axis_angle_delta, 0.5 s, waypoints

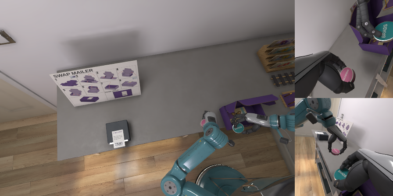R 443 33 967, -13 41 -90, 87 49 10, 38, tips 15 18 124, 21 64 124, 3 78 125. L 523 168 937, 0 0 -100, -86 52 0, 40, tips 16 -17 124, 21 -74 125, 4 -72 125. Base. Camera 439 522 1812, 34 -12 -93, -34 -94 0

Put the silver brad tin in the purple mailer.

right position: -0.1 0.1 0.0; rotation: -0.91 -0.38 0.14 0.1; gripper: 2.3; thumb: -0.2 1.1 -0.2; index: 0.0 0.0 0.0; middle: 0.1 -1.2 -0.3
left position: -0.1 0.1 0.0; rotation: -0.73 -0.67 0.10 0.2; gripper: 2.6; thumb: 0.1 -1.3 -0.2; index: 0.0 0.8 -0.2; middle: 0.0 0.5 -0.1
base: 0.6 -3.4 -2.1
